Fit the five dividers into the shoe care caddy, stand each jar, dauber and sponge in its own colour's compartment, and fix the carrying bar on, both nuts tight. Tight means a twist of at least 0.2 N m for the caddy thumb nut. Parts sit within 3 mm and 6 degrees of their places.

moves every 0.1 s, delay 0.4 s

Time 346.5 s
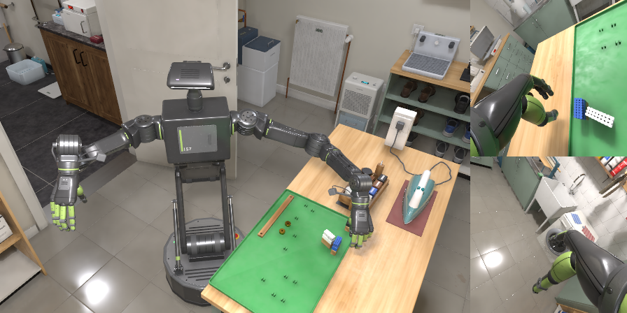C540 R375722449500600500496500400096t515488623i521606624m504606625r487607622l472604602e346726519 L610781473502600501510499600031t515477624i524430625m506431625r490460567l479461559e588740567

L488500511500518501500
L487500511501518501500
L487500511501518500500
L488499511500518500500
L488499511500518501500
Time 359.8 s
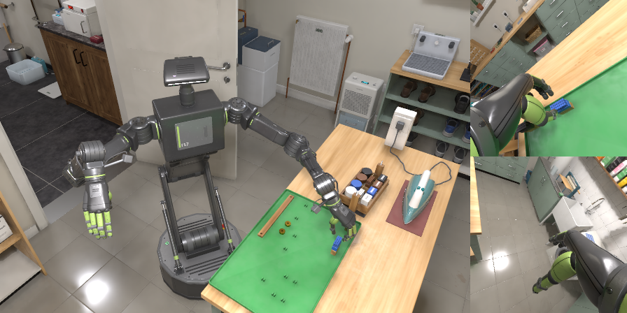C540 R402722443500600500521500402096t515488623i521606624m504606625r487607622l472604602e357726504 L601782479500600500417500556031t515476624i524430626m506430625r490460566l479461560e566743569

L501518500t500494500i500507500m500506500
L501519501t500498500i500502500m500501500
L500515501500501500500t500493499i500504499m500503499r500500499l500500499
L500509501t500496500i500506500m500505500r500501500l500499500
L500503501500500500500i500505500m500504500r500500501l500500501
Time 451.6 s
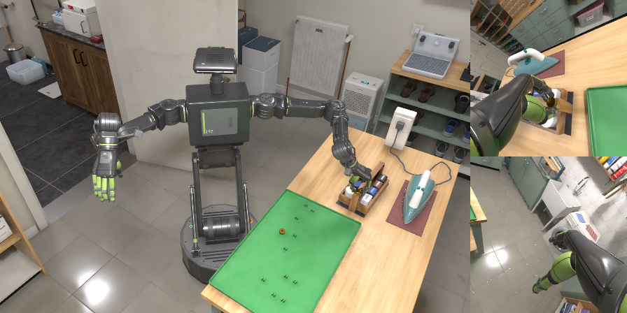C540 R398722480500600500497500400096t515488623i521606624m504606625r487607622l472604602e368725550 L631778535499600500402499520019t517470624i524435626m506437624r490460563l479461557e613728615

L499498501498541500500
L499498501498539500500r500499499l500499499
L498498501499538500500
L498498501499538500500
L499498501499539500500t499496499m500502499r499499499
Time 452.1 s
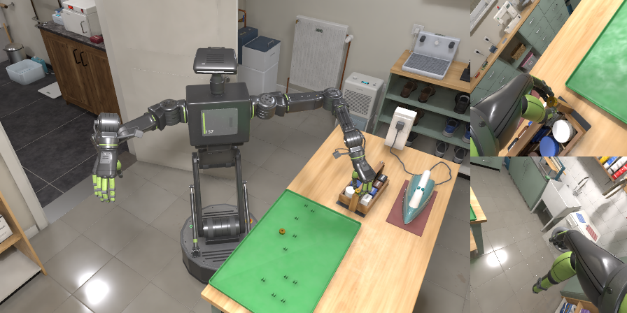C540 R398722479500600500497500400096t515488623i521606624m504606625r487607622l472604602e368725550 L631778535499600500462499592018t514469624i524434626m506437625r490460559l479460553e612724634

L499498501499541500500
L498499501499547500500t500496499r500499499e503508461
L498499502500551500500i500507498
L499500501500553499500e495507438
L498501501499550500500i499507498
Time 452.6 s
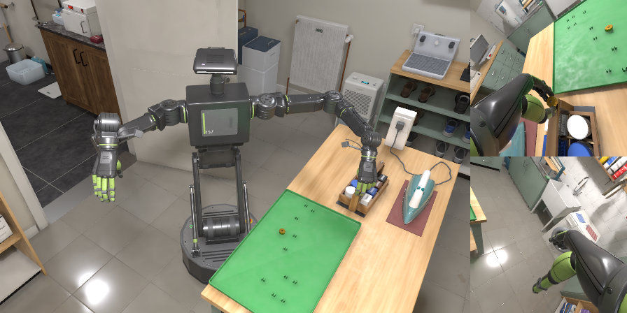C540 R398722479500600500497500400096t515488623i521606624m504606625r487607622l472604602e368725550 L632778535499600500526501596018t514469624i524434626m506437625r490459558l478459553e613725629

L498498502499534500500
L498499502500518499500t499497499i499504499
L499499502501507499500t499499500i501500500m500501500
L499499502501500500500t499501500i501497500m500498500
L500499502500491500500t499503500i500495500m500496500
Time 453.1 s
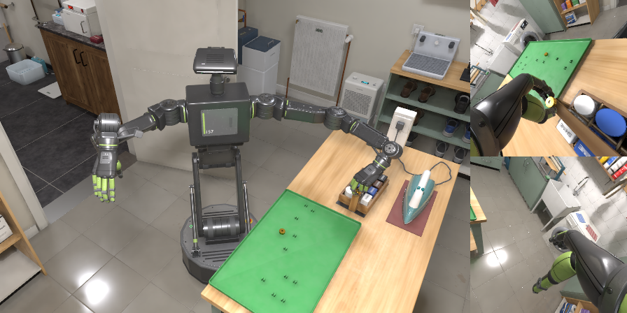C540 R398722479500600500497500400096t515488623i521606624m504606625r487607622l472604602e368725550 L631778535498600499594503535019t516470624i524436625m506436625r490458557l478459553e610729598

L500499501500481500500t499504500i500494500m500495500
L500498501501469500500m500497500
L499497501501460500500m500499500
L499497502500456500500t500502500r500500502l500500502
L498497502500455501500r500501504l500501504
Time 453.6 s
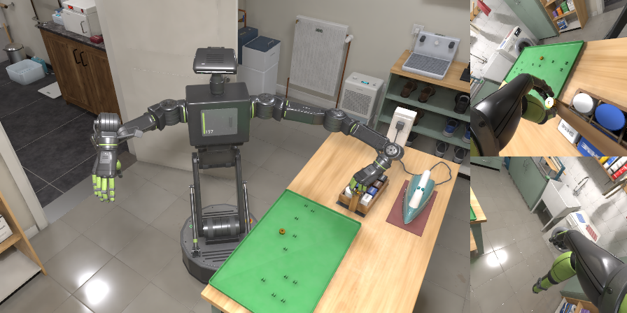C540 R398722479500600500497500400096t515488623i521606624m504606625r487607622l472604602e368725550 L631778535498600499591502542026t515473624i524432625m506432625r490458557l478459553e611729601

L498498501500456501500i499500500
L498498500499462500500
L499498499498478500500r500500502l500500502
L499498500m501499500
Lr500500502
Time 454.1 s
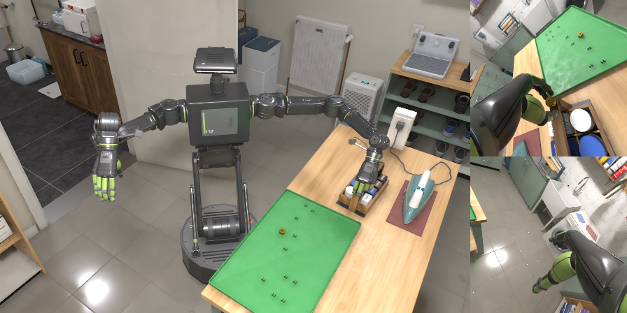C540 R398722480500600500497500400096t515488623i521606624m504606625r487607622l472604602e368725550 L631778536499600501540500592031t515476624i524430625m506431625r490459560l478460555e613727622

Lr500500502l501500501
L499499501500500500500
Lr500500502
Ll500501501
L500499500t500497500i500502500m500502500r500501502
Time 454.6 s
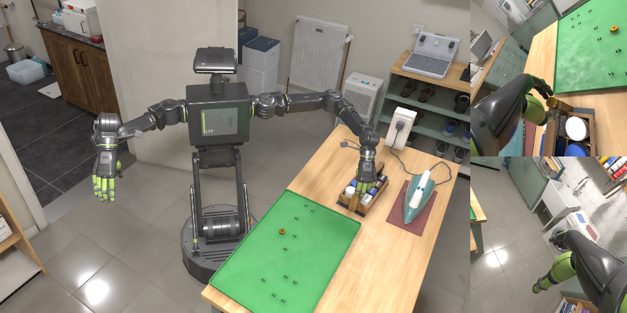C540 R398722479500600500497500400096t515488623i521606624m504606625r487607622l472604602e368725550 L631778535499600499513501599031t515476624i524430625m507430625r490459564l478460558e613724630

Lt500495500i500510500m500510500r500501501
L500499500500499500500t500495500i500505500m500505500
L499499501t500495500i500505500m500505500
L499499502500501500500t500498500i500500499m500499500
L499499502500503500500t501490497i499507498m499506498r500500499
L499499501500506500500t503477491i498514495m499513494r500500497l501500498
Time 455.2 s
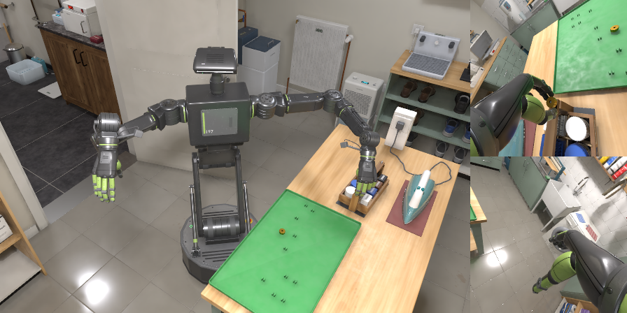C540 R398722479500600500497500400096t515488623i521606624m504606625r487607622l472604602e368725550 L631778535498600499513501599022t515472625i524435626m507436625r490460566l478461559e613724630

L499499501500518500500t504467485i497520493m499518491
L500499501500533499500m499516492r500500497l501499497
L499499501500543499500i497520493m499516493r500500497
L498499501499546499500t500470487m500514494r500500497l500500498e499508453
L498499501499535500500t497472488m501512495r500500497l500500498
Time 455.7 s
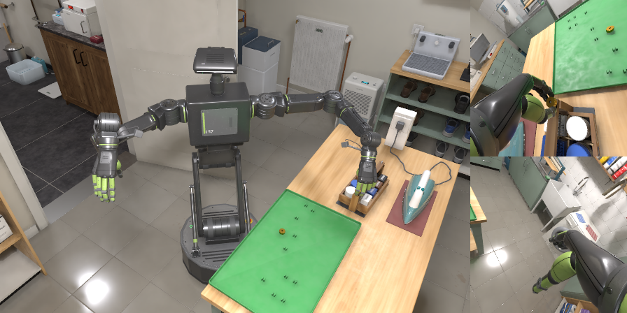C540 R398722479500600500497500400096t515488623i521606624m504606625r487607622l472604602e368725550 L631779535498600499521501598017t515469624i524436625m506437625r490460564l479461558e613725629

L497499502500516500500t494474489m501510496r500500497l500500498
Lt490475490i498519494m500507497l500499498
Lt488477491i498518494m500505498r500499498l500499498
Lt487480492i498516495m500504498l500499498
L498499503500514499500t487482493i498514496m501504498r499499498l500499498
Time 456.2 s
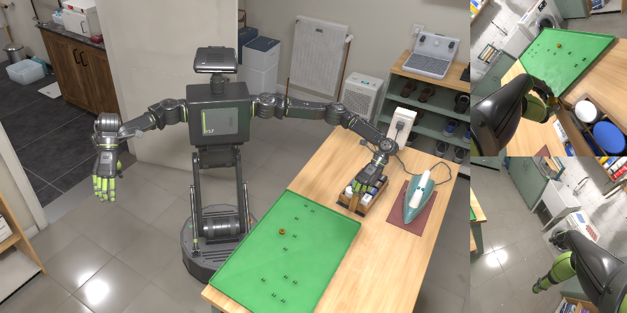C540 R398722479500600500497500400096t515488623i521606624m504606625r487607622l472604602e368725550 L632779534498600499577502563014t524467623i523435625m506442623r491460560l479460555e613728610

L498500502500535499500t487483494r499499499
L498500501500534499500t488485494
L498500503501517499500t493485495i498515495m501504498r500498499
Lt504488497i498515496m500502500
Lt511491498i498511497m500503499
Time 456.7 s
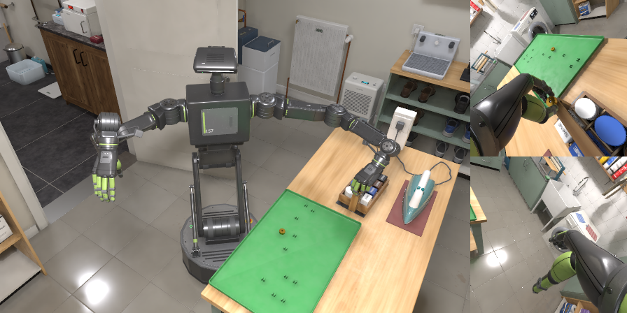C540 R398722480500600500496500400096t515488623i521606624m504606625r487607622l472604602e367725550 L632778534498600498591502542015t516467623i524434626m505440624r490459557l478459551e611730600

Lt511493499m500502500
Lt510495500i498508498m500499500r500500501l500500501
Lt509504501i499501498m500493501r500500503l500500503
L501500505501500499500t508513503i500494499m500486502r500502507l501502507
Lt507516503i500493500m500486502r500502508
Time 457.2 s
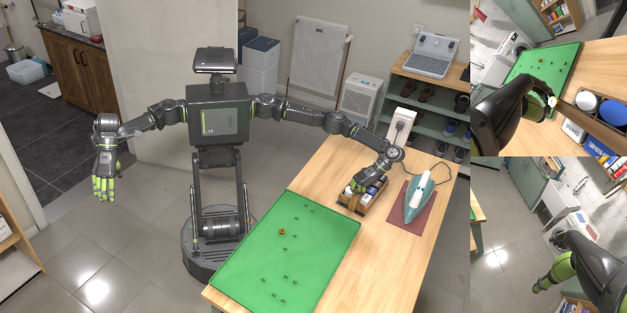C540 R397722479500600500496500400096t515488623i521606624m504606625r487607622l472604602e367725551 L631778533498600498596502528005t506461621i524437626m506445623r490457556l478458551e609730594

Lt509514502i500494500
Lt504507500r500501503l500501502
Lt502502500i500499500
L499499500t499499500l500500501
L499496500
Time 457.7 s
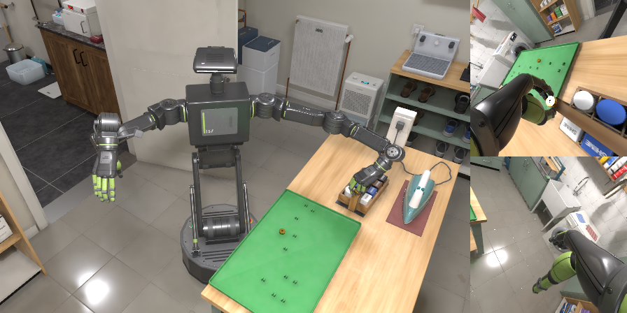C540 R398722480500600500497500400096t515488623i521606624m504606625r487607622l472604602e367725550 L632778535499600499596502527031t514476624i524430626m506430625r490459565l479460558e609730594

L496483500500498500500e502492504
L491472499500495500500e504489512
L482473495500489500500e507492520
L474481491500484500500
L470491489500482500500
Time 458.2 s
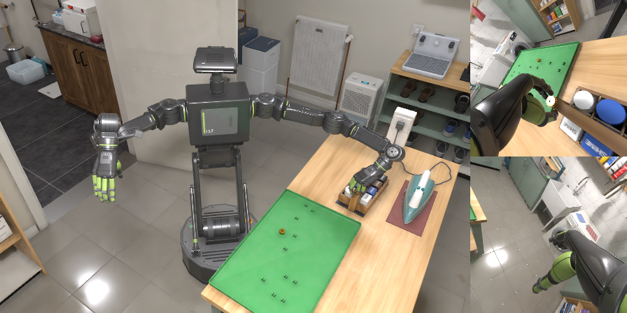C540 R398722479500600500497500400096t515488623i521606624m504606625r487607622l472604602e368725550 L631777534499600500596501528034t515478624i524429626m506429625r490460566l479461559e609730594

L469499488500482500500
L469504488500482501500
L470507489499482501500
L470508489499482500500
L469508489500482500500
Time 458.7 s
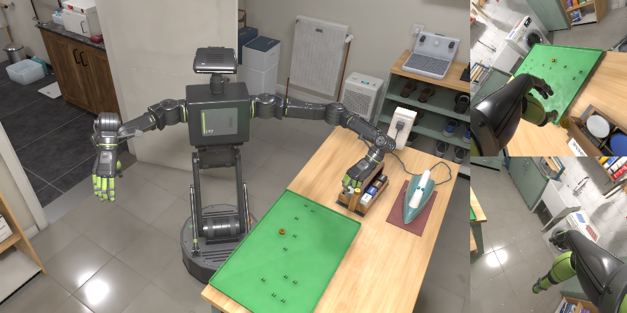C540 R398722479500600500497500400096t515488623i521606624m504606625r487607622l472604602e368725550 L619768530500600500586500551034t515478624i524429626m506429625r490460566l479461559e612726605

L470508489500482500500
L470509489500482500500
L470509489500482500500
L470508489500482500500
L470508489500482500500
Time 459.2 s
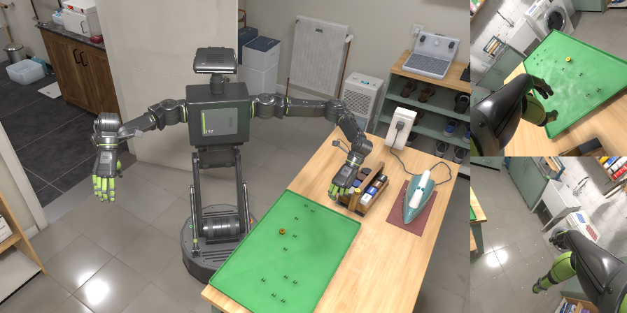C540 R398722479500600500497500400096t515488623i521606624m504606625r487607622l472604602e368725550 L603772523500600500564500577034t515478624i524429626m506429625r490460566l479461559e613727614

L469508488499482501500
L469508488499482501500
L470508489500481500500e497500478
L471509489500481500500
L471508488500482500500
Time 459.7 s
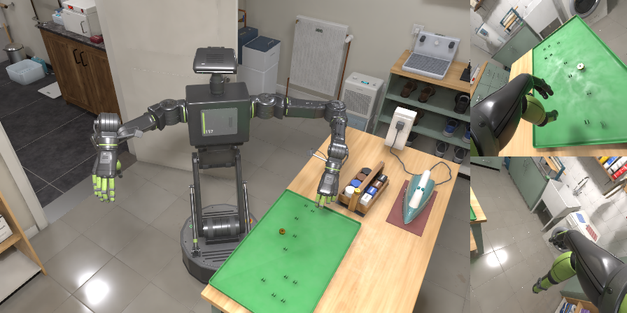C540 R397722479500600500497500400096t515488623i521606624m504606625r487607622l472604602e368725550 L585778515500600500531500595034t515478624i524429626m506429625r490460566l479461559e613728611

L470509489501482500500
L470508489500482500500
L470508489500482501500
L470509489500481501500
L471511489500481500500
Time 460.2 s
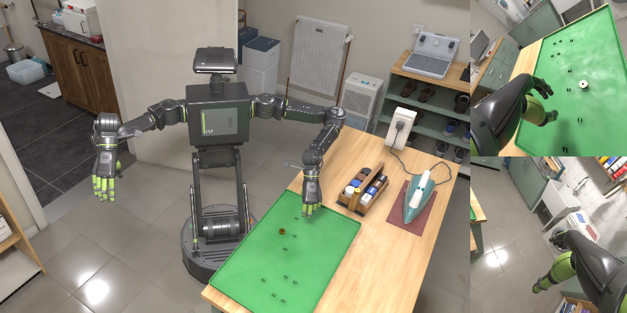C540 R397722479500600500497500400096t515488623i521606624m504606625r487607622l472604602e368725550 L568784508501600501497499600034t515478624i524429626m506429625r490460566l479461559e610730597

L472515490501483500500e477508462
L479520493500488500500
L488520496500492500500
L495513499
hold
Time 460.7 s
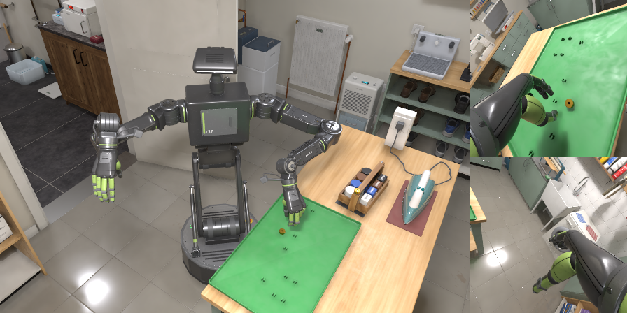C540 R397722479500600500497500400096t515488623i521606624m504606625r487607622l472604602e368725550 L552790502500600502463498593034t515478624i524429626m506429625r490460566l479461559e600735577

hold
hold
hold
L501500501
L503508503499500500500
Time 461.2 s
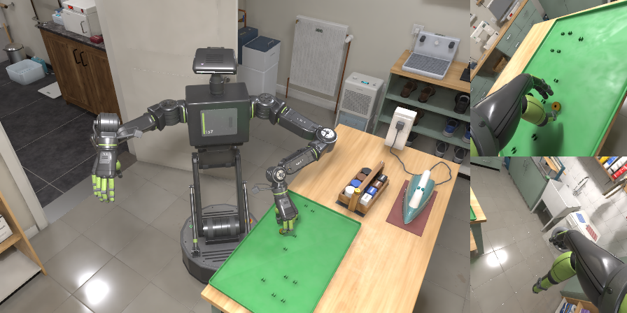C540 R397722479500600500497500400096t515488623i521606624m504606625r487607622l472604602e368725550 L548796500500600502456498590034t515478624i524429626m506429625r490460566l479461559e597738572

L504516504
L503518504
L502517502
L501510501
hold
hold
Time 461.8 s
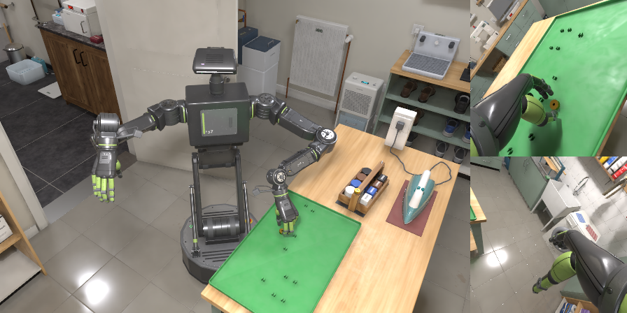C540 R397722479500600500497500400096t515488623i521606624m504606625r487607622l472604602e368725550 L549801501500600501457499590034t515478624i524429626m506429625r490460566l479461559e597740573

Lt500494500i500507500m500506500
Lt500498500i500502500m500501500
Lt501493499i499504499m500503499r500500499l500500499
Lt500496500i500506500m500505500r500500501l501500500
Li500505500m500504500r500500501
Lt500502500i500499500m500504500l500500501
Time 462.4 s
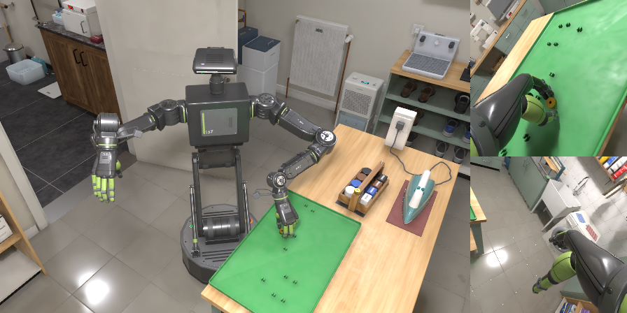C540 R397722479500600500497500400096t515488623i521606624m504606625r487607622l472604602e368725550 L550805501500600501457499590028t515475624i524432626m506432625r490460566l479461559e597742574

Lt500498499i499502499m500500499
Lt501492498i499505499m500502499r500499498l500500499
Lt501489498i499507499m500503499r500500497l501500497
Lt500494499i500504499m500502500r500500497
Lt500494499i500505499r500500497l501500497
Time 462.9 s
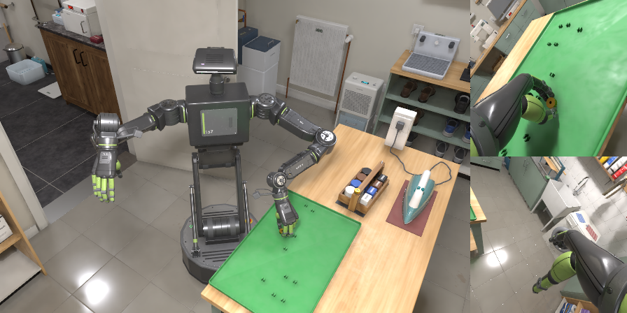C540 R397722479500600500497500400096t515488623i521606624m504606625r487607622l472604602e368725550 L550805501500600501457499590022t515472624i524435625m506437625r490460566l479461560e597742574

Lt501492498i499506498m500503499r500500497
Lr500500497l500500498
Lt501490498i499507499m500504499r500500497l500500498
Ll500500498
Lr500499497l500499498
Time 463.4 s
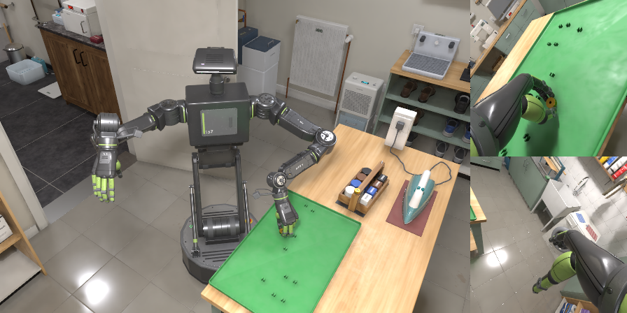C540 R397722479500600500497500400096t515488623i521606624m504606625r487607622l472604602e368725550 L550805501500600501457499590019t515471624i524436626m506437625r490460562l479461556e597742574

hold
hold
L501500502t502490497i499507497r499499499l500499499
hold
hold
Lr500499499l500499499
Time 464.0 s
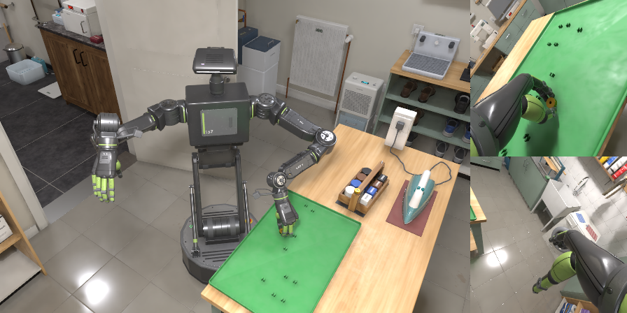C540 R397722479500600500497500400096t515488623i521606624m504606625r487607622l472604602e368725550 L550805501500600501457499590018t515470624i524436626m506438625r491459558l479460553e597742574

hold
L501494501
L500485501
L500473501
L500463501e503482499
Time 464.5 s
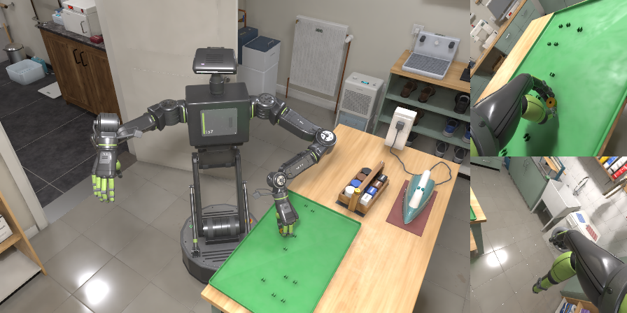C540 R397722479500600500497500400096t515488623i521606624m504606625r487607622l472604602e368725550 L550805501500600501457499590018t515470624i524436625m506438625r490458557l478458551e597742574

L501460501
L501464501
L500475501
L500487501
hold
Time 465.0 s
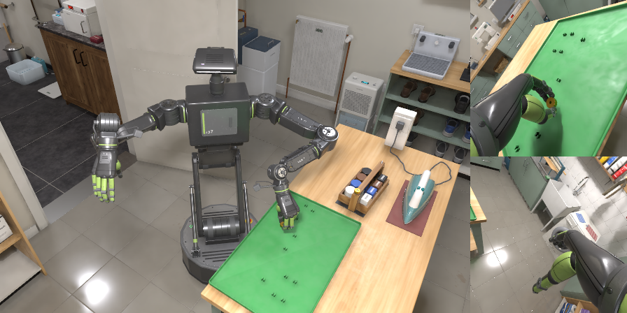C540 R397722479500600500497500400096t515488623i521606624m504606625r487607622l472604602e368725550 L550790501500600501457499590018t515470624i524437625m506438625r490458556l478458551e599735574

hold
hold
B498502500
B490509500
B479518500
B469527500
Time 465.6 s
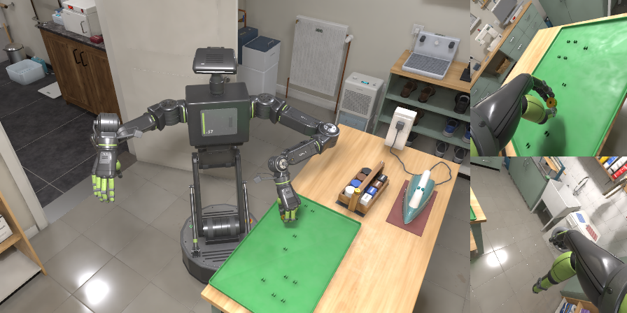C540 R397722479500600500497500400096t515488623i521606624m504606625r487607622l472604602e368725550 L550783501500600501457499590018t515470624i524437625m506438625r490458556l478458551e599733574

B462534500
B457538500
B456539500
B458538499
B463534499
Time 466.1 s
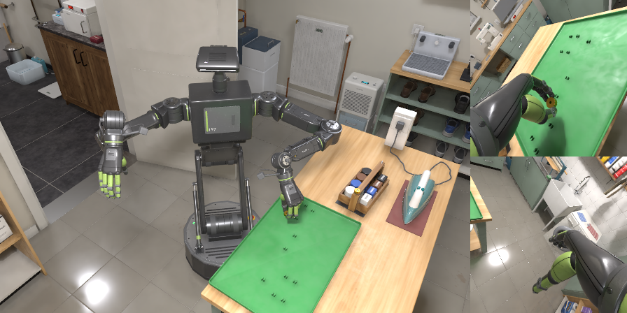C540 R402723487500600501496501400096t515488623i521606624m504606625r487607622l472604602e373725559 L555784510500600501457499590018t515470624i524437625m506438625r490458556l478458551e605733584

B470527500
L498500499 B478519500
B489509500
hold
hold
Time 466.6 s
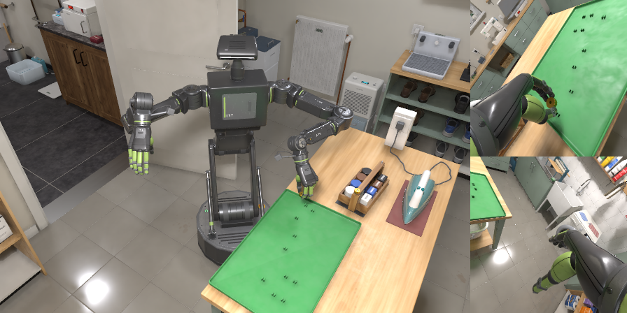C540 R422722517500600500496500400096t515488623i521606624m504606625r487607622l472604602e394725588 L575783538500600501457499590018t515470624i524437625m506438625r490458556l478458551e624733612

hold
hold
hold
hold
hold
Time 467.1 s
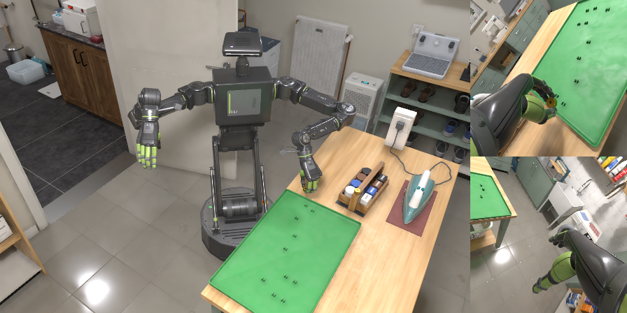C540 R424722520500600500496500400096t515488623i521606624m504606625r487607622l472604602e395725592 L577784542500600501457499590018t515470624i524437625m506438625r490458556l478458551e626733615

Lt502491498m500504498r500499499
hold
hold
L507497505500496500500
L518496510500489500500
